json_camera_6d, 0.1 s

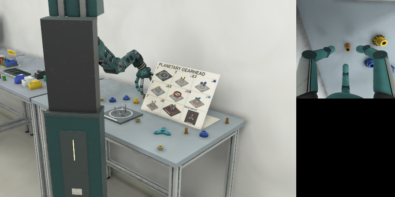R -29 -51 2187, -1 94 34, -95 10 -30, 65, tips 0 -41 152, 35 20 153, -35 20 153. Base. Camera 745, 1 -94 -34
{"arm": {"position": [-0.029, -0.051, 2.187], "rotation": [0.315, 0.325, -0.892, -0.949, 0.101, -0.299], "gripper": 0.065, "thumb": [0.000, -0.041, 0.152], "index": [0.035, 0.020, 0.153], "middle": [-0.035, 0.020, 0.153]}, "base": [0.000, 0.000, 0.000]}

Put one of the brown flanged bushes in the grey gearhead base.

{"arm": {"position": [-0.028, -0.051, 2.183], "rotation": [0.315, 0.325, -0.892, -0.949, 0.101, -0.299], "gripper": 0.065, "thumb": [0.000, -0.040, 0.152], "index": [0.035, 0.021, 0.153], "middle": [-0.035, 0.021, 0.153]}, "base": [0.000, 0.000, 0.000]}
